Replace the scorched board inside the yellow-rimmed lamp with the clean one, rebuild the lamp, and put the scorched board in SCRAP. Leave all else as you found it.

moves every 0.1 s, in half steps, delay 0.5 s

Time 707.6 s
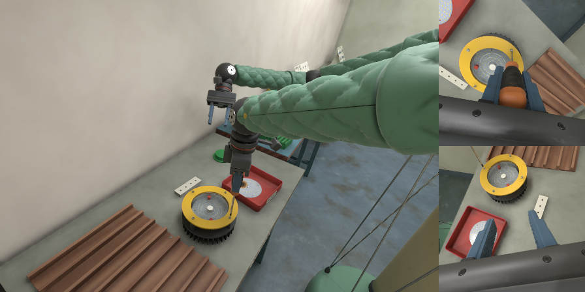C532 R506601451491570430401500514050e628574541 L520610376500600500506500400027e568497273

L503498497500392500500
L502496499498390501500e492504519
L502496499500390500500
L502498499500392500500e493508516
L503498497500390500500
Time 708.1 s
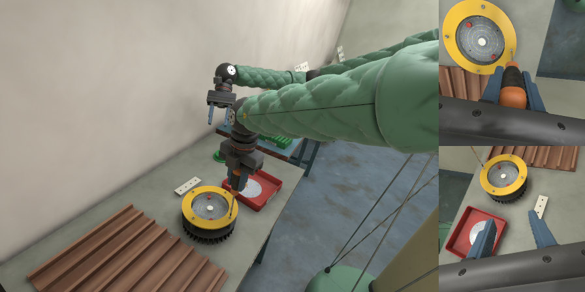C532 R506601451491570430401500514050e628574541 L520610376501600500587500450027e568496274

L502496499500390500500e492504519
L502498499500390500500
L500496497500392500500e494502515
L500496497500392500500
L500496497501390502500e494502515
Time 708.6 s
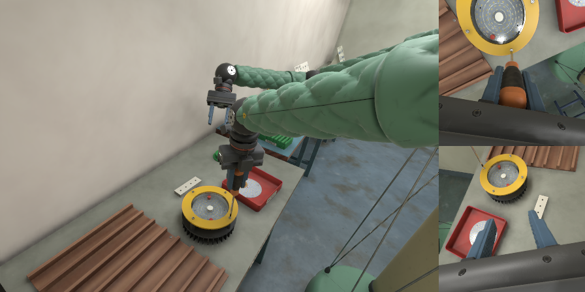C532 R506601451491570430401500514050e628574541 L520610377500600500589500545027e568494275

L503498497500390500500
L502494496500388500500e494502515
L503496497500390500500
L503496497498392501500e492504519
L503498497500400500500
